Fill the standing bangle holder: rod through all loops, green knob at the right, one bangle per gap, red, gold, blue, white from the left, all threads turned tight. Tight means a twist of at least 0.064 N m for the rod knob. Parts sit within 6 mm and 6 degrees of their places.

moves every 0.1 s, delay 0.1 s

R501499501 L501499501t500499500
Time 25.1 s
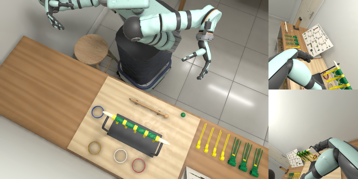C572 R431659386592508463462516409081t513490603i518589604m503590605e386718455 L557670332428528436431460560081t513510603i518411604m503411605e502656369

L501498501t500494501i500506501m500506500
Lt500489501i500511501m500512500
R502498500 L502498500t500485501i500513501m500512500
L502498500t500487500i500511500m500512500
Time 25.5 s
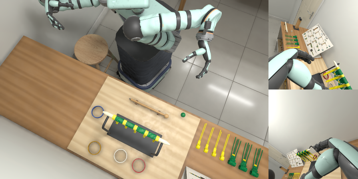C572 R431660386592508463462516409081t513490603i518589604m503590605e386718455 L557670332428529436431460560075t513504604i518418606m503416605e502656369

Lt500489500i500511500m500512500
Lt500491500i500506500m500504500
Lt500497500i500500499m500501500
Lt500498500i500501500m500501500
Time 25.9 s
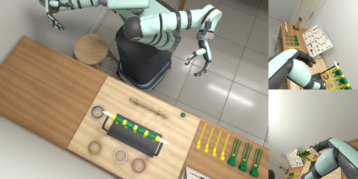C572 R431659386592508463462516409081t513490603i518589604m503590605e386718455 L558670332428529436431460560046t513489605i518431606m503429605e502656369

Lt501488498i500509499m500506499
L502498501t500501500i500502500m500503500
hold
hold
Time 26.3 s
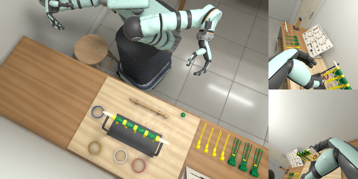C572 R431659386592508463462516409081t513490603i518589604m503590605e386718455 L558670332428529436431460560036t513483604i518436605m504433605e502655369

hold
Lt500501500
R502497501 L502498501
R503490503e500487512 L503492503e501498490
R504481504499500501500e502473524 L504483504499500501500e504493483
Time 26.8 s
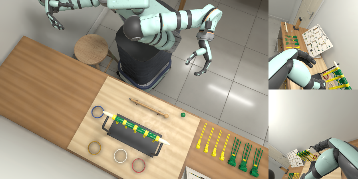C572 R431659386592508463462516409081t513490603i518589604m503590605e386718455 L558670332428529436431460560044t513489605i518432605m504432605e502655369

R505475504e505466525 L505476504e504489483
R503473502e506466520 L504474502e502490485
R500475500e506468516 L501476499e501491488
R498480498e506472513 L499479498e499492490
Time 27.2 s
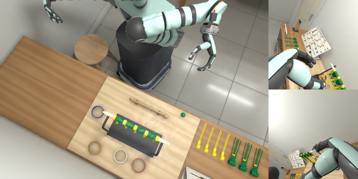C572 R433649388592509463462515409081t513490603i518589604m503590605e388704465 L559660334428527436431460560044t513489605i518432605m504432605e505650364

R497486497e506477512 L498484497e499494490
R498493497501500499500e505485511 L498492497501500500500e498499490
R499499498e502494506 Le498503493
hold
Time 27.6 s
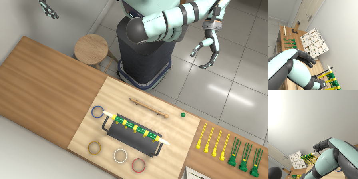C572 R432643387593508463462516409081t513490603i518589604m503590605e390693471 L558653333428528436431460560044t513489605i518432605m504432605e505647360

hold
hold
hold
B501504503
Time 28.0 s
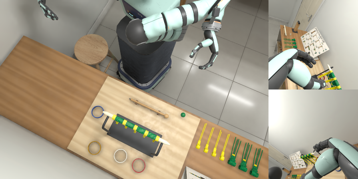C572 R431644386593508463462516409081t513490603i518589604m503590605e390693471 L558654332428528436431460560044t513489605i518432605m504432605e505647359

B505513511
L503500498500500500500 B509526521
B513538530
B516548538
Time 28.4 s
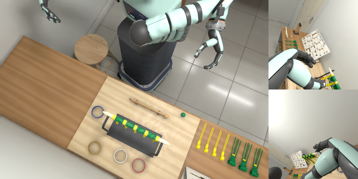C572 R435643380594508466465516408081t513490603i518589604m503590605e393693461 L563652330431528434429461558044t513489605i518432605m504432605e511647353

R506498496 B517554543
B518557546
B518557546
B517554543
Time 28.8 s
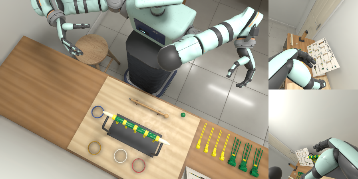C572 R456644349597508477476517404081t513490603i518589604m503590605e405693423 L589654314438529427423460549044t513489605i518432605m504432605e536647331

B515547538
B513537530
B509526521
L495496505 B504513511
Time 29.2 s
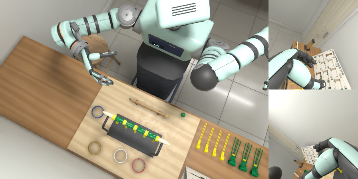C572 R484643319599509490489517402081t513490603i518589604m503590605e420693391 L620654302448528419417459539044t513489605i518432605m504432605e561647315

hold
hold
hold
hold
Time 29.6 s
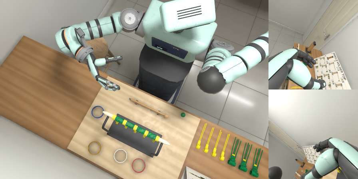C572 R486643318599508492491516402081t513490603i518589604m503590605e423693386 L623653303450528418416460537044t513489605i518432605m504432605e565647313

hold
hold
hold
hold
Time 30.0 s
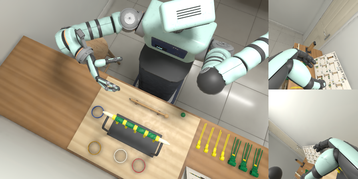C572 R487643316599508492490516402081t513490603i518589604m503590605e423693386 L624654302450528418416460537044t513489605i518432605m504432605e565647312

hold
L500499499502501498500t500501500i500499500m500499500
L500498496505502495500t500507500i500493500m500493500
L499497493508504491500t500512500i500488500m500488500e492506500
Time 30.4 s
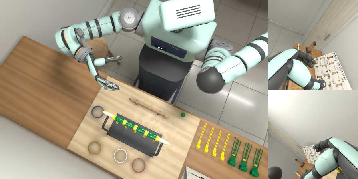C572 R487643317599508492490516402081t513490603i518589604m503590605e423693386 L623653302450530419416460537044t513489605i518432605m504432605e565647312

L497496491511506487500t500516500i500484500m500484500e490508500
L495495489514507483500t500516499i500488500m500484500e491513495
L494495487516507480500i500493499e491517492
L495495486517508480500i500496499
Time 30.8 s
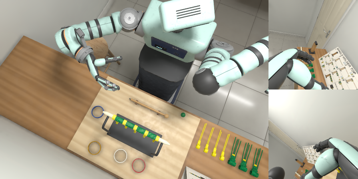C572 R487643317599508492490516402081t513490603i518589604m503590605e423693386 L621653298452553430412471538078t513505605i518415605m503415606e562650312

L494496485517508480500
L494496485517508480500
L493496485517508480500
L493496484517508480500
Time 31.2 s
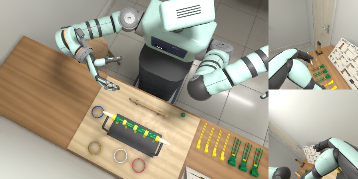C572 R487643317599508492490516402081t513490603i518589604m503590605e423693386 L619653292466582454411487544081t513510603i518412604m503410605e559657308

L492497483517508480500
L492497483516508480500
L492497483516508480500
L492498483517508480500
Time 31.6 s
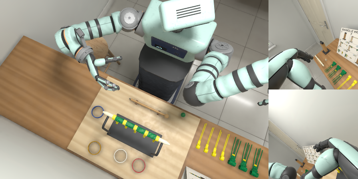C572 R487643317599508492490516402081t513490603i518589604m503590605e423693386 L616652285490598481415502553081t513510603i518411604m503410605e557665305

L491498483516508480500
L491498482516508480500
L491499482517508480500
L491499482516507479500e497522495
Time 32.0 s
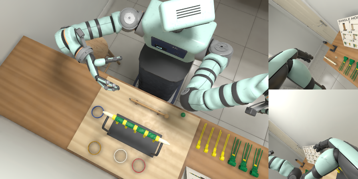C572 R487643317599508492490516402081t513490603i518589604m503590605e423693386 L612651277521598507425512565081t513510603i518411604m503410605e556674302

L491500482515506479500
L491500482516506479500
L491500481516506478500
L491500481515505478500
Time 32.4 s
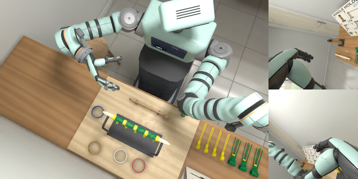C572 R487643317599508492490516402081t513490603i518589604m503590605e423693386 L609651270552581526436516575081t513510603i518411604m503410605e555683300

L491501481515504478500
L491501482515503477500
L492501481515503477500
L492501481515502477500e514527492
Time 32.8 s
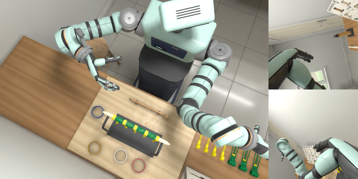C572 R487643317599508492490516402081t513490603i518589604m503590605e423693386 L605651261577550539447518583081t513510603i518411604m503410605e557694297

L492501482514501476500
L493502482514501476500
L493502482514500477500
L493502481514499476500
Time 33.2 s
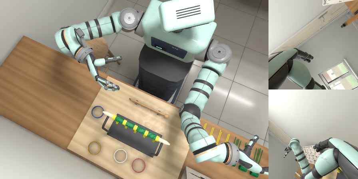C572 R487643317599508492490516402081t513490603i518589604m503590605e423693386 L601650253589510544455516588081t513510603i518411604m503410605e562706294

L494502481514498475500
L493503482513498476500
L493505484513498476500
L492508488512498475500
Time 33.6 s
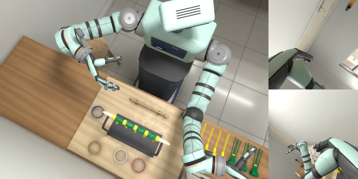C572 R487643317599508492490516402081t513490603i518589604m503590605e423693386 L597650244584468544458513590081t513510603i518411604m503410605e569716293

L492512491511498474500
L491518495511498474500
L490522499511498474500
L489523501509497474500
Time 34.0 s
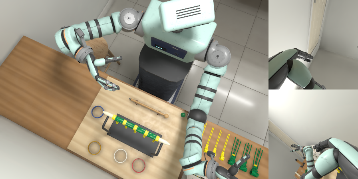C572 R487643317599508492490516402081t513490603i518589604m503590605e423693386 L592655239563432537460512591081t513510603i518411604m503410605e578731295

L490523502508496474500
L491522502508496474500
L492520502507496473500
L492519502507496473500
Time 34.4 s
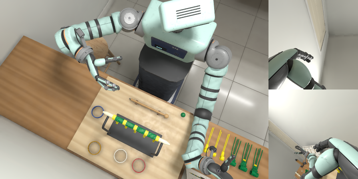C572 R487643317599508492490516402081t513490603i518589604m503590605e423693386 L586665239529408527461515591081t513510603i518411604m503410605e592746301

L492519502506496473500
L491519502506496473500
L491519502506496473500
L491518502505496473500
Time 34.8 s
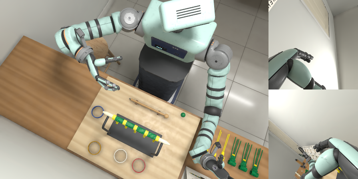C572 R487643317599508492490516402081t513490603i518589604m503590605e423693386 L580674239488402517463520591081t513510603i518411604m503410605e609753307

L490518502505496472500
L489520502505496472500
L488521502505496473500
L487523502505496473500
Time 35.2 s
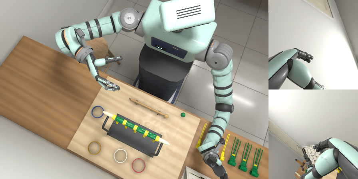C572 R487643317599508492490516402081t513490603i518589604m503590605e423693386 L574684239449415507468527591081t513510603i518411604m503410605e626753312

L484525502506497472500
L482526502506498472500
L481528502506498473500
L480530501506498473500
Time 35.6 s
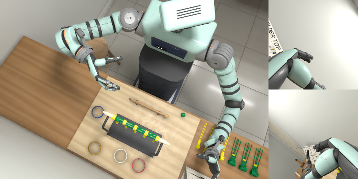C572 R487643317599508492490516402081t513490603i518589604m503590605e423693386 L567695239421438498474530592081t513510603i518411604m503410605e638749316

L478531501505499472500
L477531501505500472500
L476532501505501472500
L476532500504502472500
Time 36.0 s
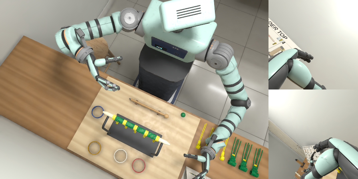C572 R487643317599508492490516402081t513490603i518589604m503590605e423693386 L556713238402481492486530594081t513510603i518411604m503410605e643745316

L476532499504502472500
L477533496504502471500
L479535493504503471500
L481537490505503472500
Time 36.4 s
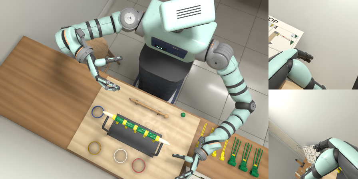C572 R487643317599508492490516402081t513490603i518589604m503590605e423693386 L546728238402518494499527596081t513510603i518411604m503410605e643737309

L482537487506502473500e480468471
L484533487507502476500
L487528489506501480500
L490520492505501485500
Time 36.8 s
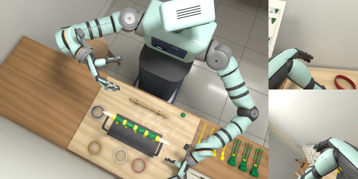C572 R487643317599508492490516402081t513490603i518589604m503590605e423693386 L538746233417555501513516598081t513510603i518411604m503410605e636724298

L493512496503501490500
L496504499
hold
hold
